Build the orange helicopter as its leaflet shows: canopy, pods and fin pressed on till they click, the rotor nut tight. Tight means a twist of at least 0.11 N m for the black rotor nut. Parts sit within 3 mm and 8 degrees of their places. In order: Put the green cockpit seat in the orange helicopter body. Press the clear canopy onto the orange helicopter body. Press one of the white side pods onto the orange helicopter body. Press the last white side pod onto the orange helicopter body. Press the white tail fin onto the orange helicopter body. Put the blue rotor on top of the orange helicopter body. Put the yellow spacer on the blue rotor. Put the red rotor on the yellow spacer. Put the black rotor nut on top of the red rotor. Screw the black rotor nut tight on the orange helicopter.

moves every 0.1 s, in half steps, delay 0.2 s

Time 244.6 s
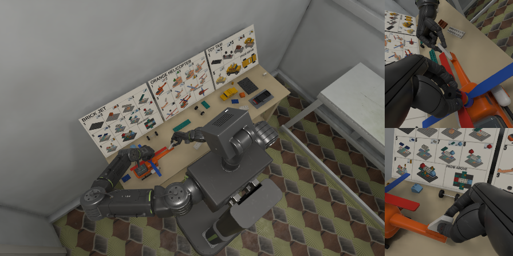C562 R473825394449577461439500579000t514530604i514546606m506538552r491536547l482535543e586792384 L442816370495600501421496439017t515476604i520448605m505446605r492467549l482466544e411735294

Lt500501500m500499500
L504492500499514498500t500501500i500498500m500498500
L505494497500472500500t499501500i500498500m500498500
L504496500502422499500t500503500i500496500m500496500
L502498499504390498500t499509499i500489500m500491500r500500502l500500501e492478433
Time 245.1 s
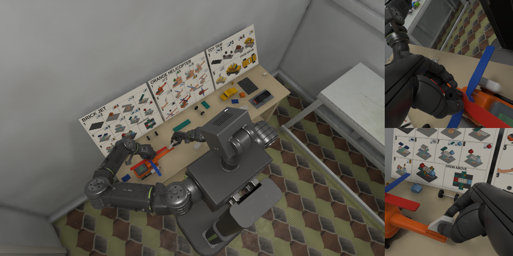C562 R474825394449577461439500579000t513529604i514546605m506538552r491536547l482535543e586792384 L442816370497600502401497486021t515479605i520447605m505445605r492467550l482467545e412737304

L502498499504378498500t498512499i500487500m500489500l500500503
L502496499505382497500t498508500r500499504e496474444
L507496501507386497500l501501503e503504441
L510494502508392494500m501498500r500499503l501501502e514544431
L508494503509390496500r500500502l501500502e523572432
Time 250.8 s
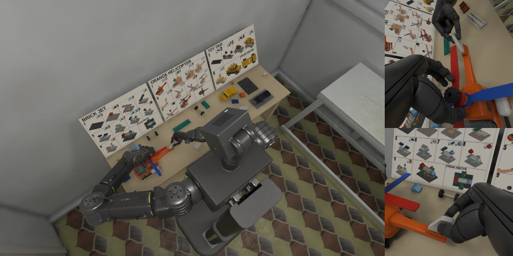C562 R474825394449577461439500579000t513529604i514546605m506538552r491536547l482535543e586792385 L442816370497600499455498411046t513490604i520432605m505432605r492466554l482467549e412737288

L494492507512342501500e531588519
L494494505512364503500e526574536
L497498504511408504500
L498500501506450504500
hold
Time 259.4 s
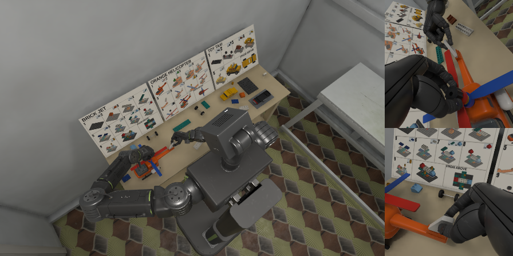C562 R474825394449577461439500579000t513529604i514546605m506538552r491536547l482535543e586792385 L442816370497600502433499426018t514477604i520446605m504447605r492466548l482466543e411734292

hold
L504498498498520501500
L504498498498538501500
L504498498498556501500
L504498498498562501500
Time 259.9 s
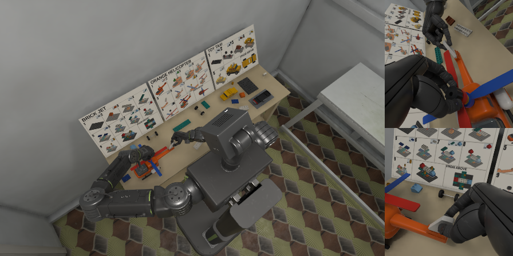C562 R474825394449577461439500579000t513529604i514546605m506538552r491536547l482535543e586792385 L442816370497600502430499429018t513477604i520447605m504447605r492465547l481465543e411734293

L504498498498564501500
L502498499498564501500e504508545
L502498499498566501500
L502498499498562501500
L502498499498546501500
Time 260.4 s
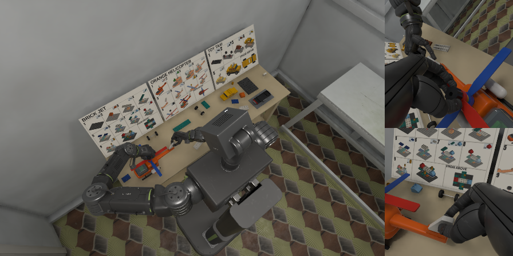C562 R474825394449577461439500579000t513529604i514546605m506538552r491536547l482535543e586792385 L442816370497600502407498462018t513477604i520447605m504447605r492465547l481465543e412737298

hold
hold
L502498499501504502500
Lt499479492r500499500
hold
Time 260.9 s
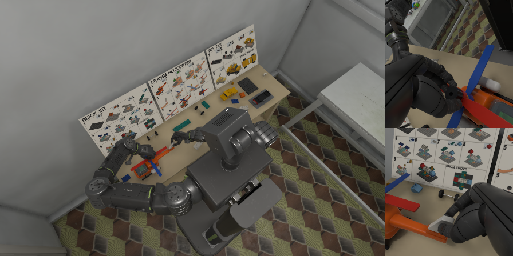C562 R473825394449577461439500579000t513529604i514546605m506538552r491536547l482535543e586792384 L442816370497600502401498486018t513477604i520447605m504447605r492465547l481465543e412737304

Lt499484495i499506498m500508497
Lt500495499i500502500m500503499
Lt500501500i500499500m500499500r500501500
Lt500501500i500499500m500499500
Lt500502500i500498500m500498500
Lt500502500i500498500m500498500
Lt500505500i500494500m500493500r500500501l500500501
Lt500510500i500488501m500488500r500502502l501502502
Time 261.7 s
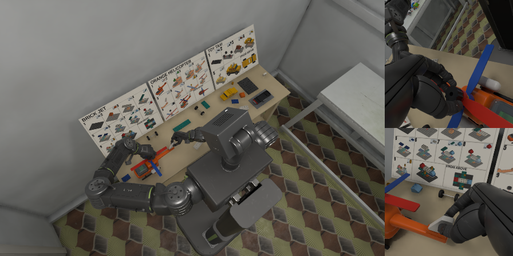C562 R474825394449577461439500579000t513529604i514546605m506538552r491536547l482535543e586792384 L442816370497600502401497486023t513479605i520444605m504444606r492465547l482465542e412737304

Lt500510500m501489500r500501505l500501503
Lt500507500i500493500r500501504l501501505
Ll500501504
Lr500499503l500501503
Lr500499503l500501502
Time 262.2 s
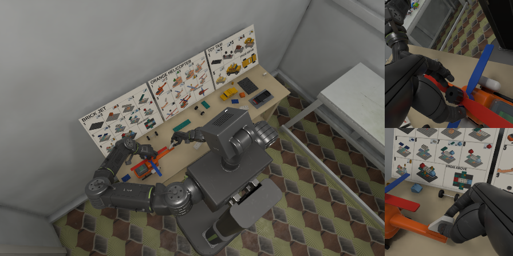C562 R474825394449577461439500579000t513529604i514546605m506538552r491536547l482535543e586792384 L442816370497600502401497486045t513490605i520432606m505432606r492466552l482466547e412737304

hold
hold
Lr500501501l500500501
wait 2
L504498498
L504496498
hold
L502494499500492500500
L502496499500454500500
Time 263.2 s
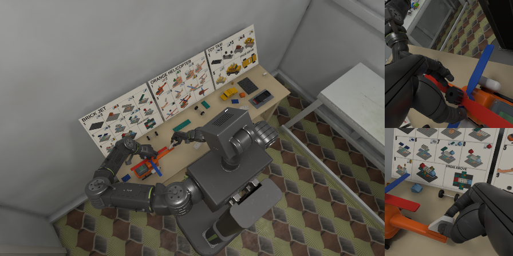C562 R474825394449577461439500579000t513529604i514546605m506538552r491536547l482535543e586792384 L442816370497600502401497486047t513491605i520432605m505432606r492467555l482468550e412737304

L503496501502410499500e493484443
L502498499504386498500
L502496499505380497500
L504496500507384497500
L507496501506388495500e506514442
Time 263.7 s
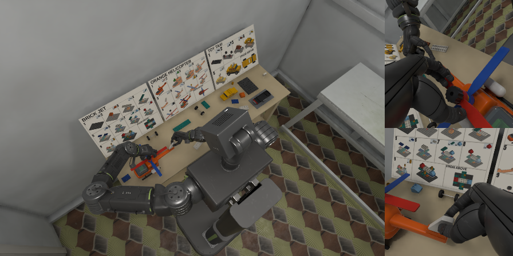C562 R474825394449577461439500579000t513529604i514546605m506538552r491536547l482535543e586792384 L441816370495600501412496453047t513491605i520432605m505432606r492467555l482468550e411735297

L510494502508392494500e517552432
L508494503509386496500e526578433
L501496502508372498500
L495494504509356500500
L494494505512346501500e532588511
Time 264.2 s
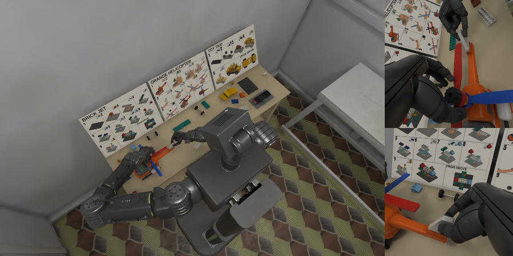C562 R474825394449577461439500579000t513529604i514546605m506538552r491536547l482535543e586792385 L443816370497600499467498406047t513491605i520432605m505432606r492467555l482468550e413739286

L494492505512358503500e526576536
L495492504510398502500
hold
hold
hold
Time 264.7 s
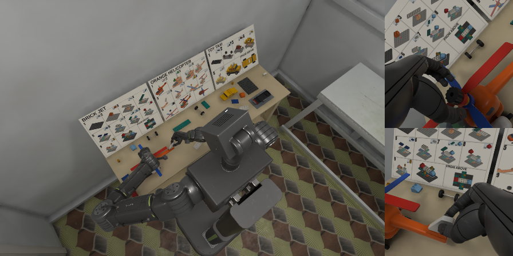C562 R474825394449577461439500579000t513529604i514546605m506538552r491536547l482535543e586792385 L442816370498600501553502415047t513491605i520432605m505432606r492467555l482468550e418753286

hold
hold
L504502498
L504506498t500497500i500503500m500503500
Lt500495500i500505500m500506500
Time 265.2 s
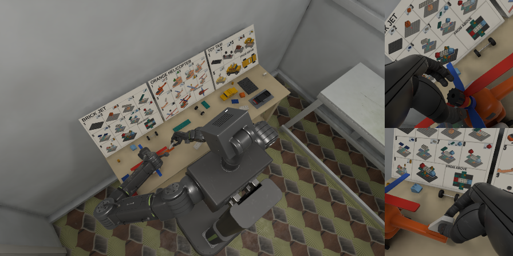C562 R474825394449577461439500579000t513529604i514546605m506538552r491536547l482535543e586792385 L441815371497600502561503421047t513491605i520432605m505432606r492467555l482468550e418755288

Li500505500
Rt502511497i502489496 Lt500495500i500505500m500506500
Lt500496500i500505500m500506500
Lt500496500i500505500m500506500
Lt499496500i500505500m500506500
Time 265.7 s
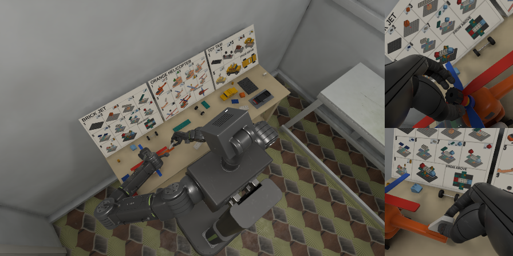C562 R474825394449577461439500579000t513529604i514546605m506538552r491536547l482535543e586792385 L442816370497600502561503421034t513485605i520438605m505439606r492467555l482468550e418756288

Lt499496500i500505500m500506500
Lt500495500i500505500m500506500
Lt500495500i500505500m500506499
Lt500499500i500505500m500501499
Li500505500
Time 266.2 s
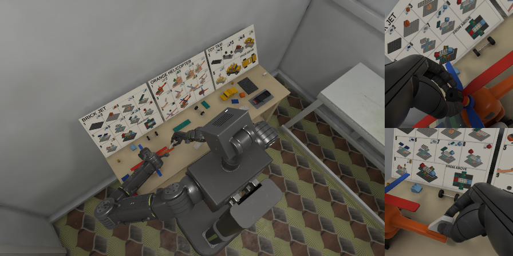C562 R474825394449577461439500579000t513530604i514546605m506538552r491536547l482535543e586792385 L442816370497600502561503421022t512480605i520446605m505447606r492467555l482468550e418756288

Lt500494499i499502500m500504499
Lt501485496i499504498m500508497r500499498l501499498
Lt502480494i498507497m500510496r500500497
hold
Lt502482495m499510496r500500498l500500498
L502498499501502502500r500500498l500500498
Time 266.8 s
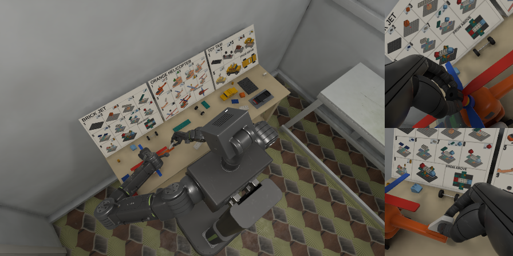C562 R474825394449577461439500579000t513530604i514546605m506538552r491536547l482535543e586792385 L442816370497600502561503421018t513478604i520448605m506447606r492466553l482467548e418756288

L502498499501518502500r500500498
L502498499498538501500r500500498l500500498
L502498499498554501500
L504498498498558501500t500483495r499500498l500499498
L502498499500544500500t500482494i499508497r499500498
L502498499500526500500t500483495r500499498l500499498
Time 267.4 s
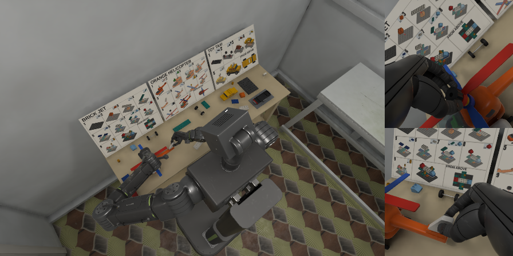C562 R474825394449577461439500579000t513530604i514546605m506538552r491536547l482535543e586792385 L442816370497600501549503413018t513478605i520448605m504448606r492466550l482467545e418753286

L502498499
Lt499483495r500499499l500499499
hold
hold
L502498499500520500500
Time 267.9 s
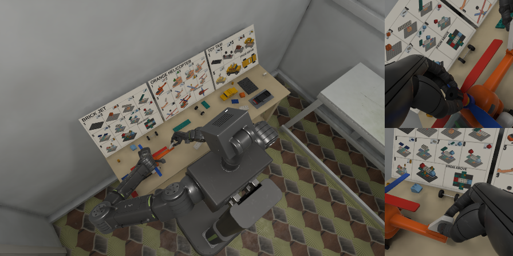C562 R474825394449577461439500579000t513530604i514546605m506538552r491536547l482535543e586792385 L442816370497600502531503405018t513478605i520448605m504448606r492465548l482465543e417750283

L502498499498540501500r500499499
L504498498498556501500
L504498498499558503500t500482495
L502498499501544502500t499483495r500499500
Li499507498
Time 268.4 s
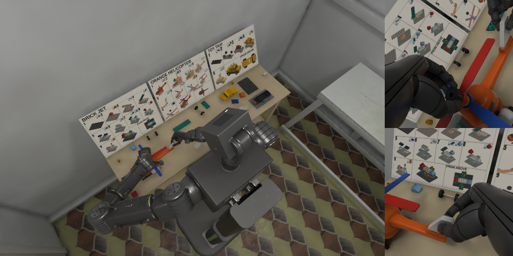C562 R474825394449577461439500579000t513530604i514546605m506538552r491536547l482535543e586792385 L442816370497600501516502401018t513478604i520448605m504448606r492465547l482465543e416748282

hold
hold
hold
hold
L504500498498520501500e494484510
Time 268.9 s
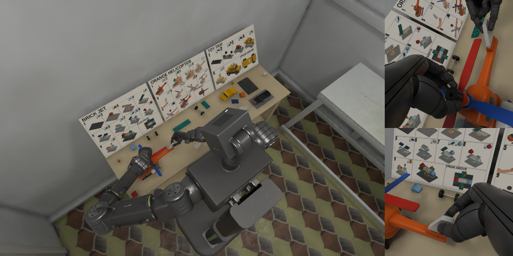C562 R474825394449577461439500579000t513530604i514546605m506538552r491536547l482535543e586792385 L442816370497600502497502400018t512478604i520448605m504448606r492464547l482465543e415745282

L504500498498540501500
L504500498496556502500
L504498498498558501500
L502498499498544501500t501482495i498508498
L500498500500526500500t501483495
hold
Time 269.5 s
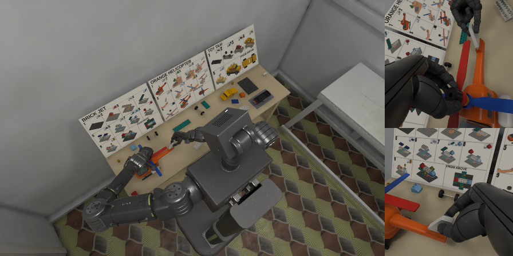C562 R474825394449577461439500579000t513530604i514546605m506538552r491536547l482535543e586792385 L442816370496600502473501404018t511478604i520449605m504448606r492464547l482465543e413740285

hold
hold
hold
L504500498498520501500
L504500498498540501500
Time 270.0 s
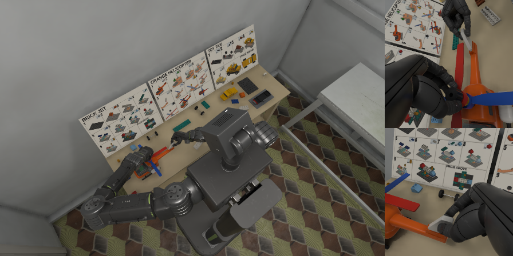C562 R474825394449577461439500579000t513530604i514546605m506538552r491536547l482535543e586792385 L442816370497600502462501407018t512478605i520448606m504448606r492464547l482465543e412738286

L504500498498556501500
L502498499498558501500
L502498499498544501500t500481494i499509497m501510496
Lt501478493i499510496m501511495
L502498499500512500500t501476492i498511496m500512495
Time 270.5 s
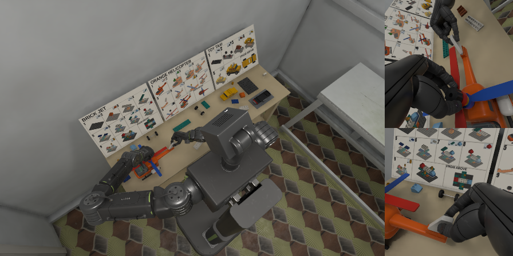C562 R474825394449577461439500579000t513529604i514546605m506538552r491536547l482535543e586792385 L442816370497600502442499419018t512478604i520448605m504448606r492464547l482465543e411735290

Lt500483495i498507497m499509496
Lt501483495
hold
hold
L502500499498520501500
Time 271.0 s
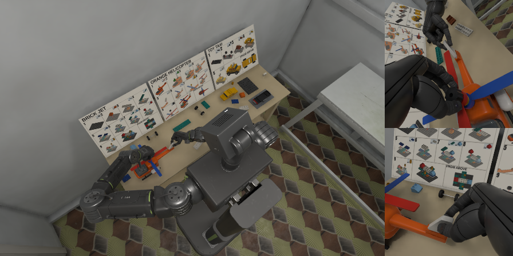C562 R474825394449577461439500579000t513530604i514546605m506538552r491536547l482535543e586792385 L442816370497600502433499426018t511478605i520449605m505448606r492464547l482465543e411735292

L502498499498540501500
L502498499498556501500
L502498499498558501500e502510532
Rt500511496 L504498498500544500500t501481494i499509497m500510496
L504498498500526500500t501479493i499510496m500511495
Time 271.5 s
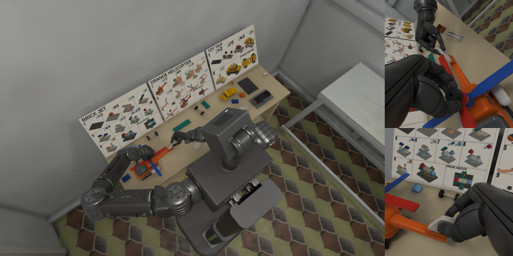C562 R473825394449577461439500579000t513529604i514546605m506538552r491536547l482535543e586792384 L442816370497600501420498440018t512478604i520448605m505448606r492464547l482465543e411736293

Lt501483495i499508497m500509496
Li498508498m500509497
Li498507498
hold
L502498499500504500500
L502498499499520503500
